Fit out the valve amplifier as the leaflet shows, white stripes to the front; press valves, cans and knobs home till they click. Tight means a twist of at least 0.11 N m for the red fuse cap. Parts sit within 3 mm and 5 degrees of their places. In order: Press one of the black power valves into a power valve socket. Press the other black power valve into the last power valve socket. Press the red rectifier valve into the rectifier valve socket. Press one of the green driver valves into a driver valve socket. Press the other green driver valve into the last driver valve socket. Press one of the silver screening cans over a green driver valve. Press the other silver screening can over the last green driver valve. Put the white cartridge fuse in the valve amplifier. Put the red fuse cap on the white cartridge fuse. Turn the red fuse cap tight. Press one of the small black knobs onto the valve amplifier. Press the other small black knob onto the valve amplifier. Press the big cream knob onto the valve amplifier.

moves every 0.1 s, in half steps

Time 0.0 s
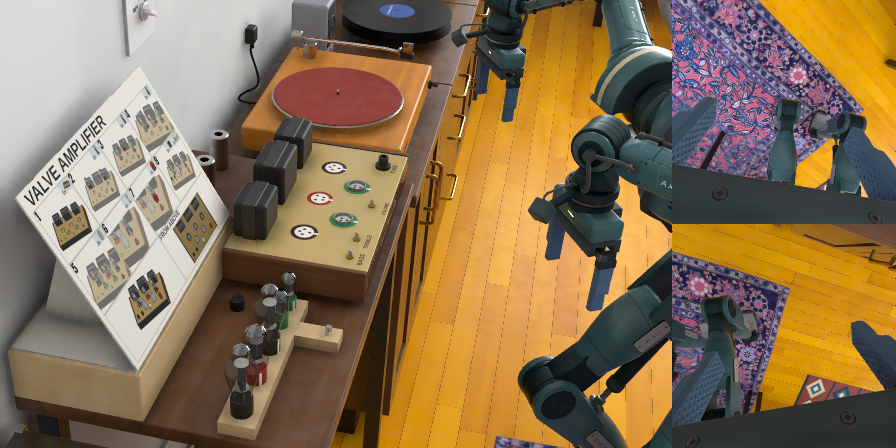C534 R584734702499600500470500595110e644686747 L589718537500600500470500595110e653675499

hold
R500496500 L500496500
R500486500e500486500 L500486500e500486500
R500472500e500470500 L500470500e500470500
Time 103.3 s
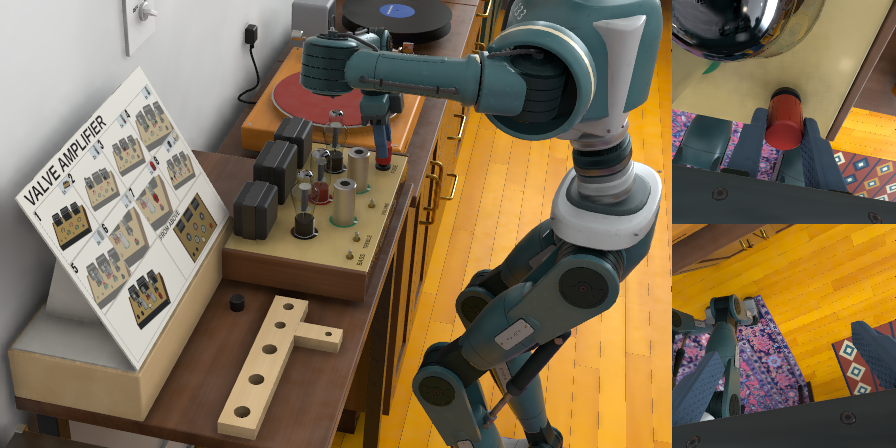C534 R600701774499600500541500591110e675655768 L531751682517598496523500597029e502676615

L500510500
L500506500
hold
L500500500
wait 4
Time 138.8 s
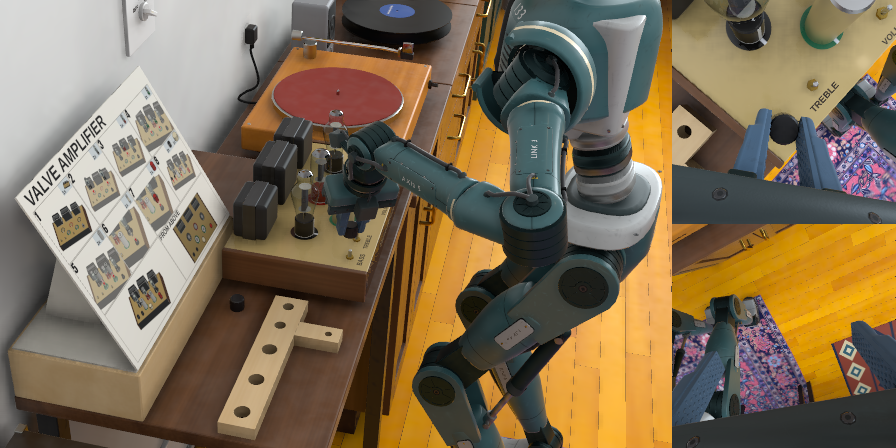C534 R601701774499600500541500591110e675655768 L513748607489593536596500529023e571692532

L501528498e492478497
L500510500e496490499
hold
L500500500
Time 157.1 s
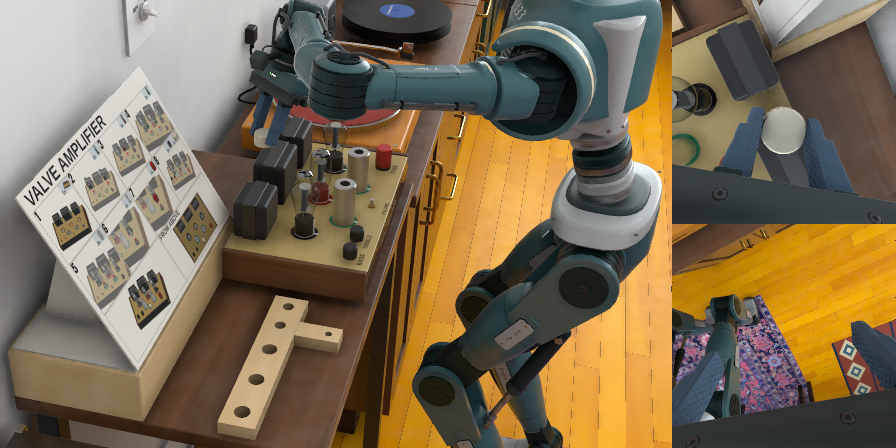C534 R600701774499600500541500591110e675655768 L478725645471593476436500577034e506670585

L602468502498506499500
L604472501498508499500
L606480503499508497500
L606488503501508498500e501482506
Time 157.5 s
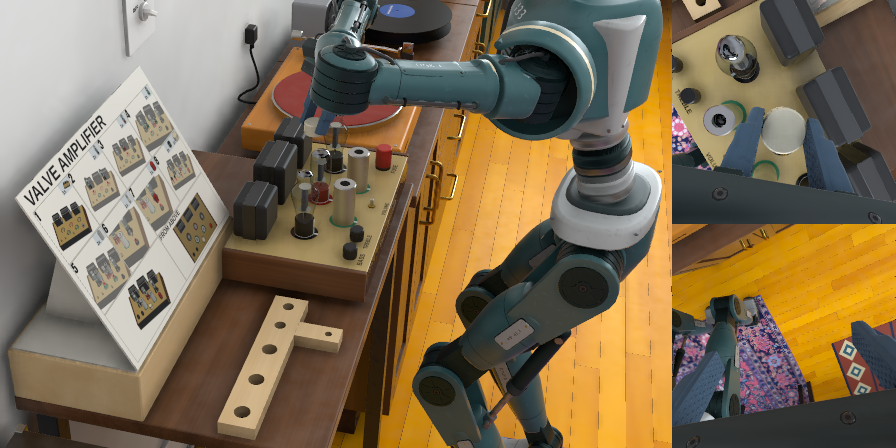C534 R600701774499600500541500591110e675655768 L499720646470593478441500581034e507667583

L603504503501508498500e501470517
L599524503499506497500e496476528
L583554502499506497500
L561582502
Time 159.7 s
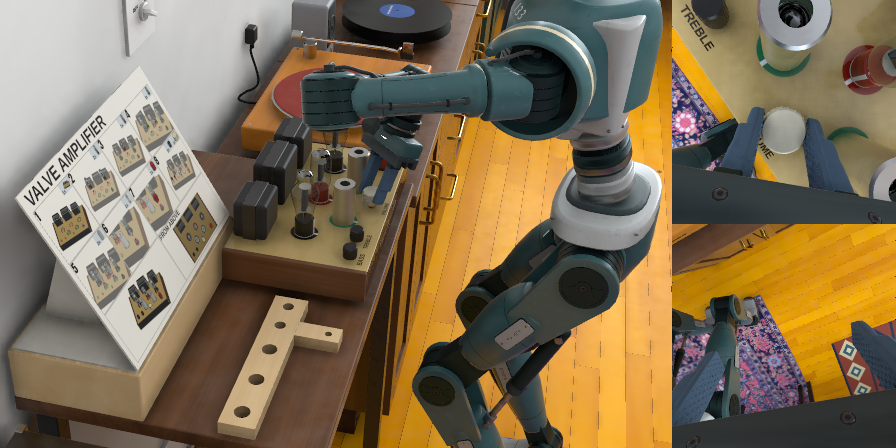C534 R600701774499600500541500591110e675655768 L523755646469593480447500585034e503681595

L500512500
L500510500
L500510500
L500510500
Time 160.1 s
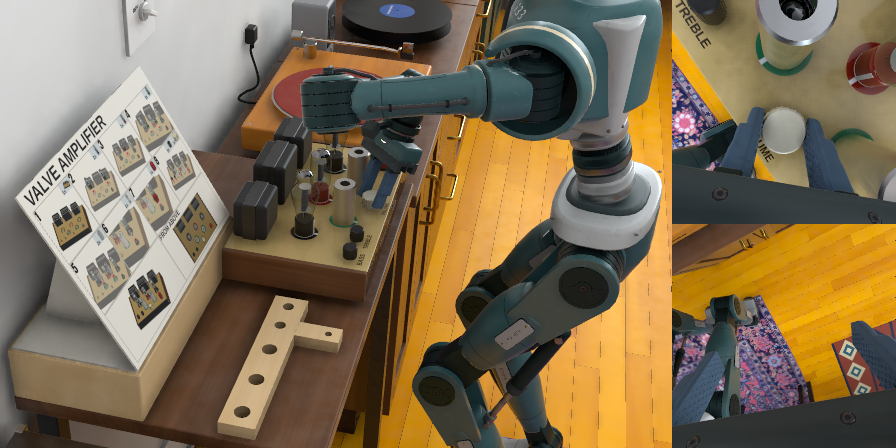C534 R601701774499600500541500591110e675655768 L523757646469593480447500585034e503683596

L500512500
L500518500
hold
L501512498
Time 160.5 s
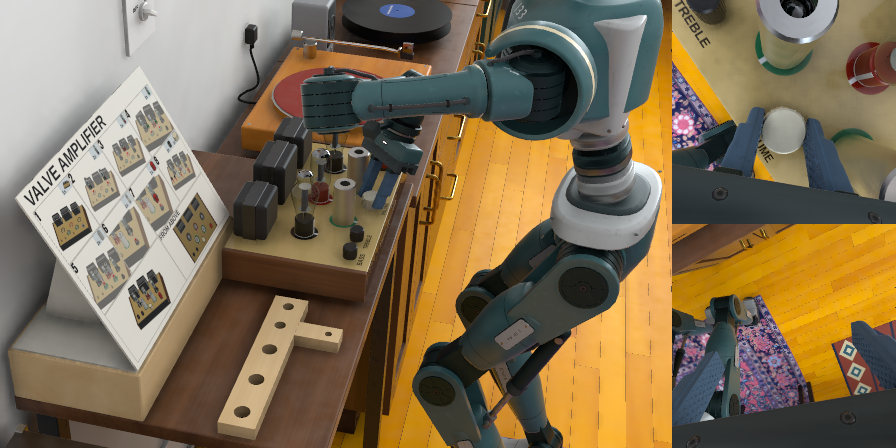C534 R601701774499600500541500591110e675655768 L523757646468593480447500585034e503683596

L501508498
L501506498
L501502498
L501498498
L501496498
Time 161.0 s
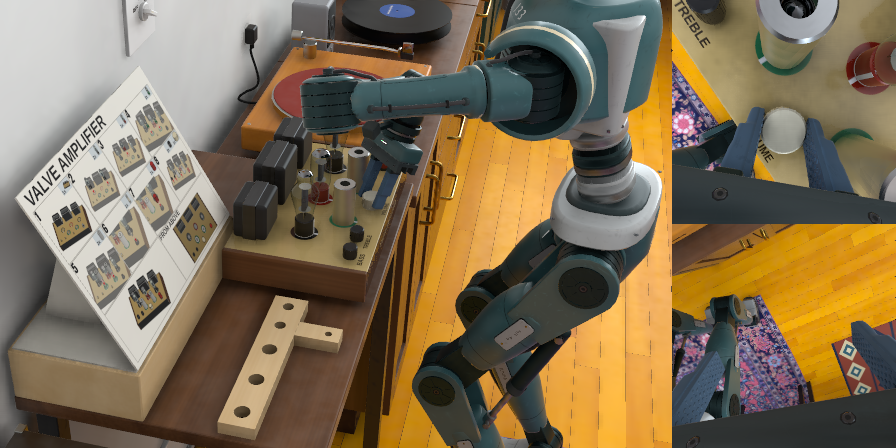C534 R601702774499600500541500591110e675655768 L523757646468593480447500585034e503683596

hold
hold
L501496498500500500510
L501498498500500500517
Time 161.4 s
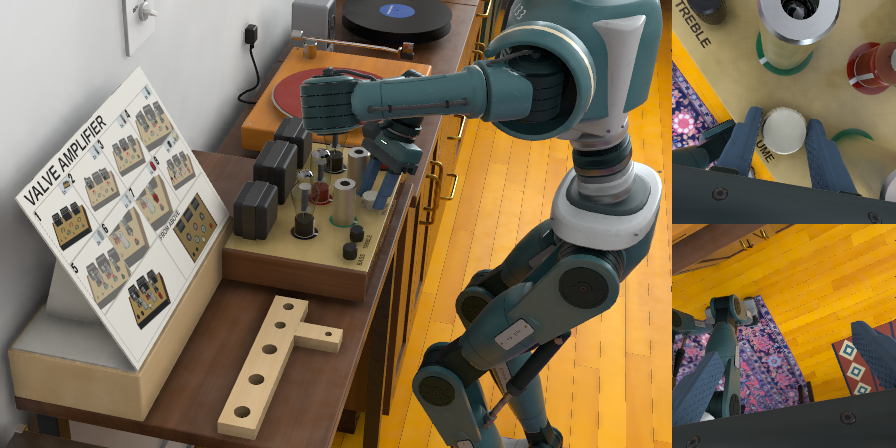C534 R600701774499600500541500591110e675655768 L523757646468593480447500585038e503683596

hold
hold
hold
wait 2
L499486502
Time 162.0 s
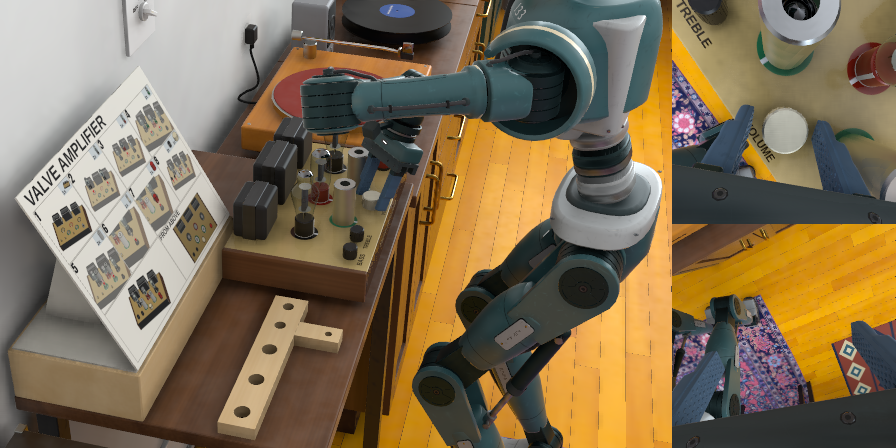C534 R600701774499600500541500591110e675655768 L524757646469593480447500585051e503683596

L500468500
L503452499503500492500
L507440500507500486500
L513424499511500483500
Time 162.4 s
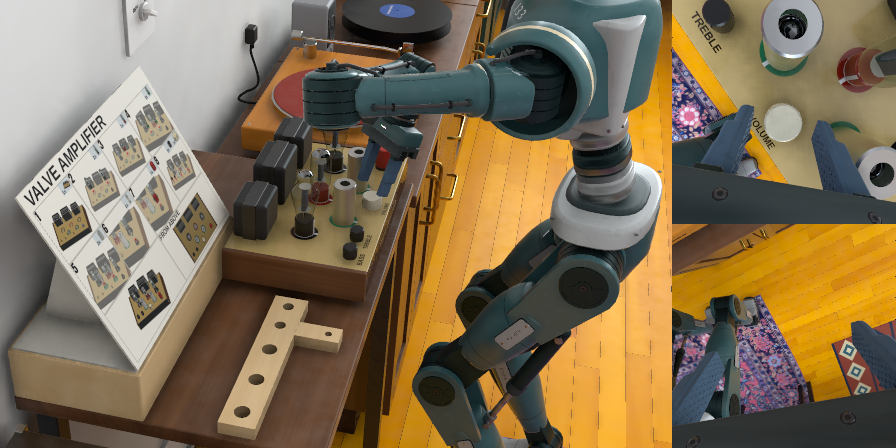C534 R600701774499600500541500591110e675655768 L524747646473595482447501585051e504678591

L518414498513500480500
L521410497514500478500e522452440
L521410497514500478500
L520412499513500477500
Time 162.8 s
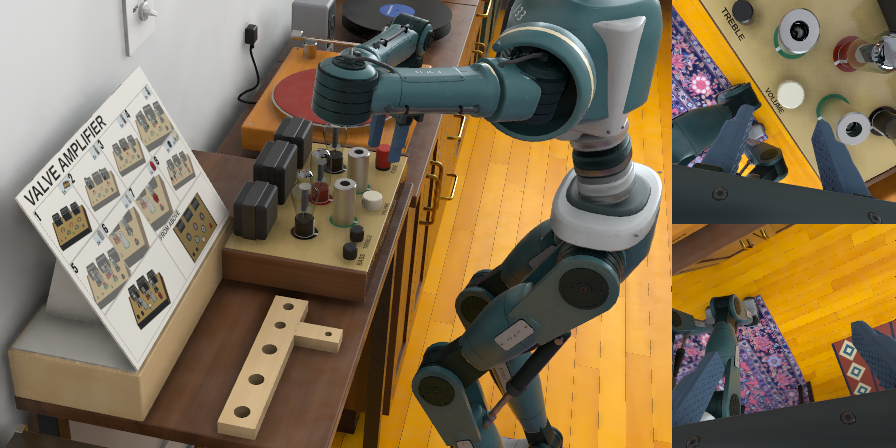C534 R601701774499600500541500591110e675655768 L528729645487599493447500585051e509669579

L518420498511500479500
L513438499508500484500
L508460498505500489500
L504480501
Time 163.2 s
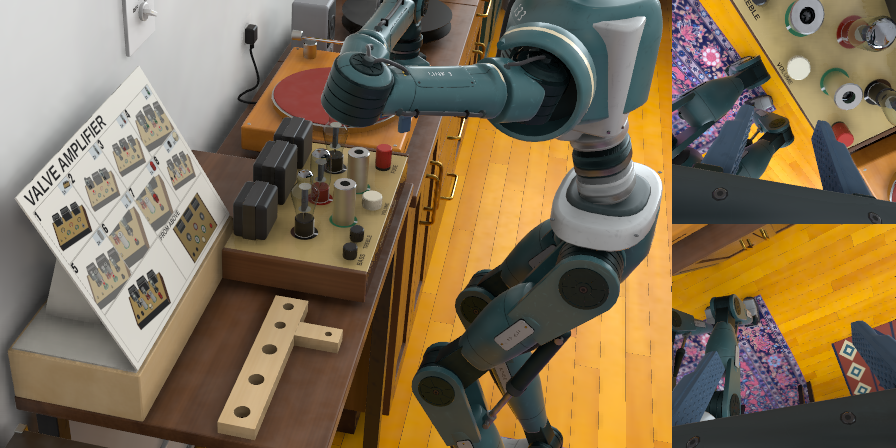C534 R601701774499600500541500591110e675655768 L531715645499600499447500585051e512665573

L500494500501500498500
L500500500
hold
hold
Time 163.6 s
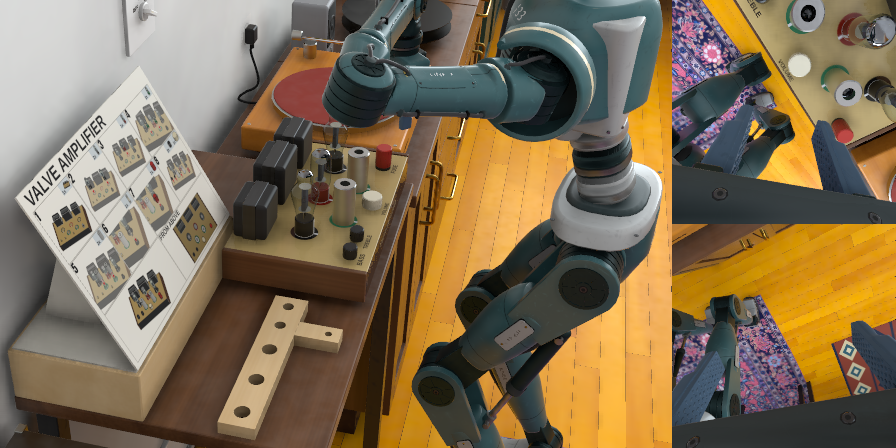C534 R600701774499600500541500591110e675655768 L532714645500600500447500585051e512665572

hold
hold
hold
hold
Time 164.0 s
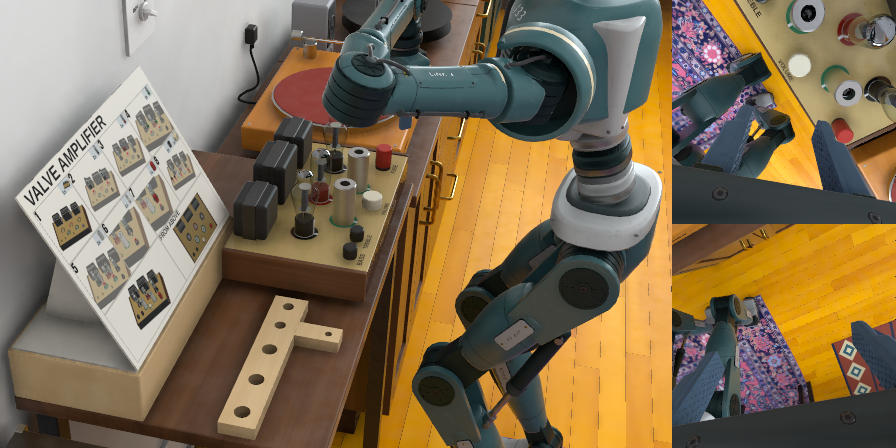C534 R600701774499600500541500591110e675655768 L532714645500600500447500585051e512665572

hold
hold
hold
hold
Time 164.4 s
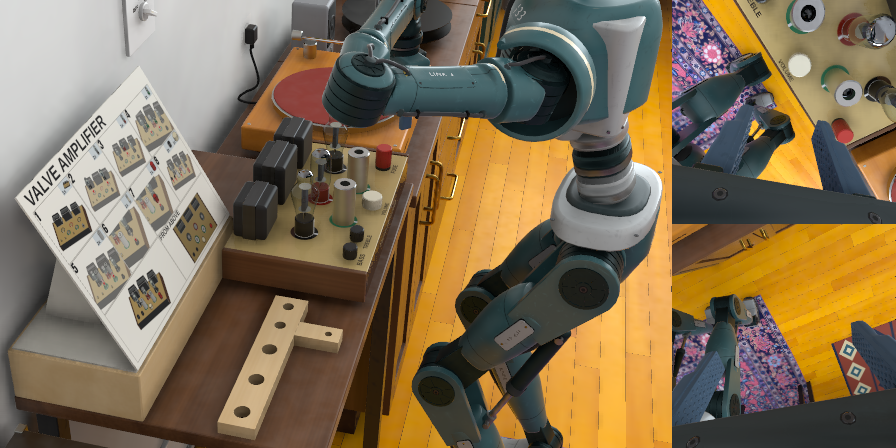C534 R600701774499600500541500591110e675655768 L532714645500600500447500585051e512665572

done
